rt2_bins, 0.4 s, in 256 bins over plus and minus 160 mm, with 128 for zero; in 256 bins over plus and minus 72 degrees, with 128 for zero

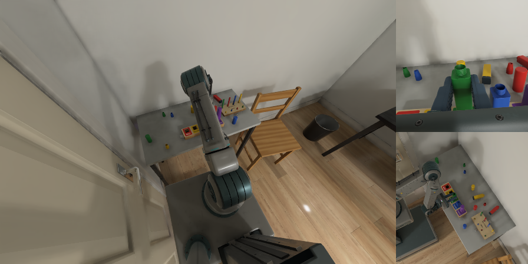R 513 -90 113, 99 8 -15, 8 -100 -1, 26. Base. Head -19 55. Camera -9 127 775, 54 -18 -82, -32 -95 0

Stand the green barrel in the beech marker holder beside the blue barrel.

0 128 129 115 128 128 127 207 128 128 128 128 128
